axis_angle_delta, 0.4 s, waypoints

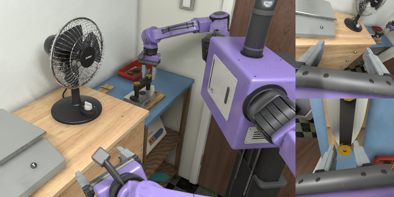R 285 -493 136, 0 0 -100, 89 -46 0, 42. L 511 301 321, 35 -87 -36, -87 -44 22, 94. Base. Camera 495 757 775, -14 -84 -52, -99 13 5

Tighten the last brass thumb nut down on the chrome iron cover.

right position: 0.4 -0.5 4.9; rotation: -0.74 -0.68 0.00 6.4; gripper: 4.8
left position: 0.0 0.0 0.0
base: 0.0 0.0 0.0
